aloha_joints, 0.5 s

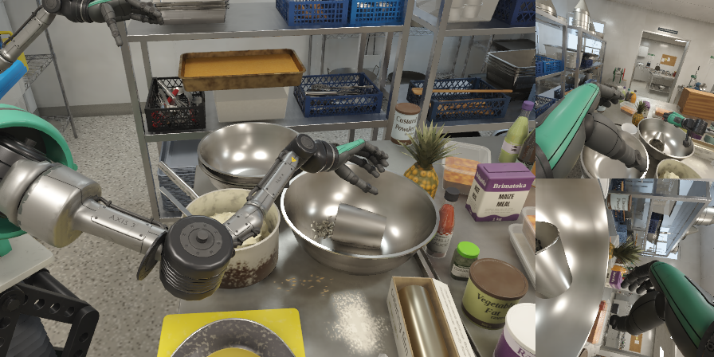R joints 42 64 -39 86 16 -46 -1, 616 -532 215, 33 -75 -57, 94 33 11, 50, tips 16 18 125, 21 81 126, 4 85 125, -12 87 122, -27 89 109. L joints 59 49 -30 107 100 -49 33, 496 72 482, -3 -87 -49, -87 26 -41, 96, tips 15 12 123, 21 -106 124, 4 -106 125, -13 -107 122, -28 -104 102. Torso joints 371. Camera -166 -832 754, 66 51 -55, 61 -79 0
[1.034, 0.848, -0.523, 1.859, 1.738, -0.858, 0.569, 1.00, 0.015, 0.012, 0.123, 0.021, -0.106, 0.124, 0.004, -0.106, 0.125, -0.013, -0.107, 0.122, -0.028, -0.104, 0.102, 0.729, 1.114, -0.685, 1.510, 0.282, -0.797, -0.020, 0.52, 0.016, 0.018, 0.125, 0.021, 0.081, 0.126, 0.004, 0.085, 0.125, -0.012, 0.087, 0.122, -0.027, 0.089, 0.109, 0.371]

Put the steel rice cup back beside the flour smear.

[1.034, 0.847, -0.523, 1.858, 1.738, -0.859, 0.569, 1.00, 0.015, 0.012, 0.123, 0.021, -0.106, 0.124, 0.004, -0.106, 0.125, -0.013, -0.107, 0.122, -0.028, -0.104, 0.102, 0.740, 1.113, -0.702, 1.512, 0.281, -0.800, -0.069, 0.71, 0.015, 0.005, 0.124, 0.021, 0.088, 0.126, 0.004, 0.089, 0.125, -0.012, 0.089, 0.122, -0.028, 0.090, 0.109, 0.371]
